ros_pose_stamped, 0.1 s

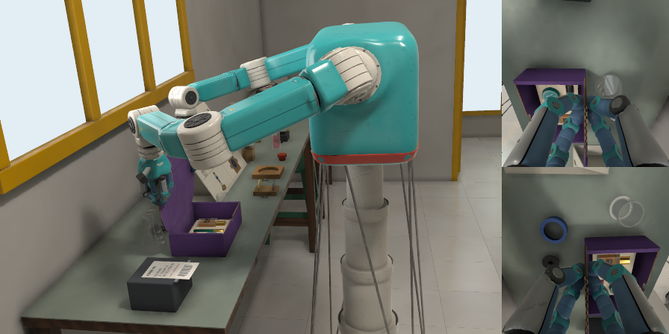R 518 -92 169, -1 10 -99, -69 71 8, 2, tips 0 -7 124, 9 0 124, 0 9 124, -7 0 123. L 513 195 180, 1 -12 -99, 69 72 -8, 3, tips 0 9 122, 8 0 123, 0 -8 123, -9 0 123. Base. Camera -6 1446 685, 20 -93 -31, -98 -19 -8
right_pose: {position: {x: 0.5184, y: -0.0920, z: 0.1685}, orientation: {x: -0.375, y: 0.926, z: 0.048, w: 0.014}}
right_gripper: {position: 0.0023}
right_thumb: {thumb_x: 0.0000, thumb_y: -0.0066, thumb_z: 0.1236}
right_index: {index_x: 0.0087, index_y: 0.0000, index_z: 0.1235}
right_middle: {middle_x: 0.0000, middle_y: 0.0090, middle_z: 0.1239}
right_ring: {ring_x: -0.0071, ring_y: 0.0000, ring_z: 0.1232}
left_pose: {position: {x: 0.5125, y: 0.1949, z: 0.1800}, orientation: {x: 0.370, y: 0.927, z: -0.052, w: 0.028}}
left_gripper: {position: 0.0031}
left_thumb: {thumb_x: 0.0000, thumb_y: 0.0086, thumb_z: 0.1225}
left_index: {index_x: 0.0083, index_y: 0.0000, index_z: 0.1230}
left_middle: {middle_x: 0.0000, middle_y: -0.0078, middle_z: 0.1231}
left_ring: {ring_x: -0.0086, ring_y: 0.0000, ring_z: 0.1233}
base: {forward: 0.0000, left: 0.0000, turn_left: 0.000}

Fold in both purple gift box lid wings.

right_pose: {position: {x: 0.5118, y: -0.0910, z: 0.1685}, orientation: {x: -0.318, y: 0.947, z: 0.053, w: 0.013}}
right_gripper: {position: 0.0000}
right_thumb: {thumb_x: -0.0005, thumb_y: 0.0073, thumb_z: 0.1153}
right_index: {index_x: -0.0091, index_y: 0.0000, index_z: 0.1125}
right_middle: {middle_x: -0.0015, middle_y: -0.0099, middle_z: 0.1119}
right_ring: {ring_x: 0.0079, ring_y: 0.0000, ring_z: 0.1142}
left_pose: {position: {x: 0.5059, y: 0.1942, z: 0.1800}, orientation: {x: 0.316, y: 0.947, z: -0.057, w: 0.024}}
left_gripper: {position: 0.0000}
left_thumb: {thumb_x: 0.0000, thumb_y: 0.0013, thumb_z: 0.1182}
left_index: {index_x: -0.0031, index_y: 0.0000, index_z: 0.1165}
left_middle: {middle_x: 0.0000, middle_y: 0.0030, middle_z: 0.1168}
left_ring: {ring_x: 0.0047, ring_y: 0.0000, ring_z: 0.1160}
base: {forward: 0.0002, left: 0.0000, turn_left: 0.000}
